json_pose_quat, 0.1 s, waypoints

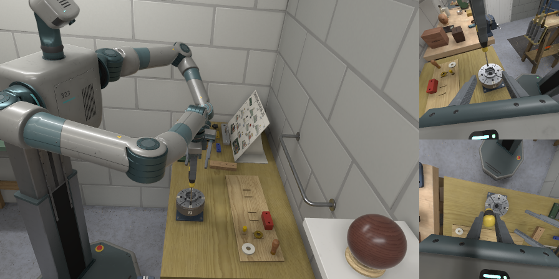R 501 148 254, 0 0 -100, -43 91 0, 31. L 467 277 198, 18 -77 -61, -98 -22 0, 75. Camera 843 -751 1043, -25 80 -54, 93 35 8
{"right": {"position": [0.501, 0.148, 0.254], "rotation": [0.002, -0.218, 0.976, -0.002], "gripper": 0.031}, "left": {"position": [0.467, 0.277, 0.198], "rotation": [0.274, 0.702, -0.561, 0.343], "gripper": 0.075}}

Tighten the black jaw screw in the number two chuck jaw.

{"right": {"position": [0.501, 0.147, 0.251], "rotation": [0.001, 0.176, 0.984, -0.003], "gripper": 0.021}, "left": {"position": [0.468, 0.277, 0.197], "rotation": [0.273, 0.701, -0.562, 0.344]}}
